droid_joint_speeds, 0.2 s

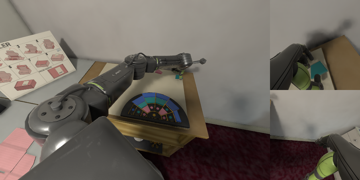R joints 77 42 -47 108 -123 103 -132, 520 -207 256, 0 0 -100, 100 0 0, 96, tips 15 -12 123, 21 106 124, 4 106 125, -13 107 122, -28 104 102. L joints 78 20 -87 46 48 -61 81, 719 231 28, 11 -13 -99, -76 -65 0, 25, tips 16 -19 107, 16 -75 108, 7 -43 74, -10 -40 66, -22 -39 59. Torso joints 310. Base. Head 44 49. Camera 80 54 536, 47 46 -75, 70 -72 0

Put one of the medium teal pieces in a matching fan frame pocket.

[0.00, 0.00, 0.00, 0.00, 0.00, 0.00, 0.00, 0.00, 0.000, 0.000, 0.000, 0.000, 0.000, 0.000, 0.000, 0.000, 0.000, 0.000, 0.000, 0.000, 0.000, 0.000, 0.000, 0.00, -0.02, 0.00, -0.03, 0.00, 0.00, 0.00, 0.73, 0.000, 0.000, 0.000, 0.000, 0.000, 0.000, 0.000, 0.000, 0.000, 0.000, 0.000, 0.000, 0.000, 0.000, 0.000, 0.000, 0.000, 0.000, 0.00, 0.00, 0.00]
